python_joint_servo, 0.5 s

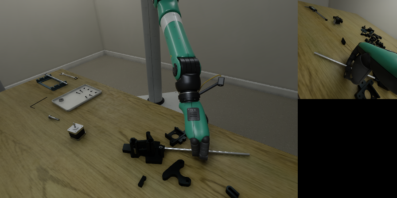R joints 0 47 18 -7 -28 26, 863 20 1, 4 15 -99, 95 -30 -1, 0, tips 24 46 133, 27 67 136, 9 56 78. Camera 1241 -161 467, -84 6 -54, 12 99 -7
arm.servo_j([-0.002, 0.821, 0.314, -0.128, -0.484, 0.456])
arm.gripper.move(0.000)
arm.move_thumb(0.024, 0.046, 0.133)
arm.move_index(0.027, 0.067, 0.136)
arm.move_middle(0.009, 0.056, 0.078)

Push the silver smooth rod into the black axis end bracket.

arm.servo_j([0.001, 0.815, 0.326, -0.125, -0.490, 0.449])
arm.move_thumb(0.026, 0.055, 0.129)
arm.move_index(0.029, 0.058, 0.131)
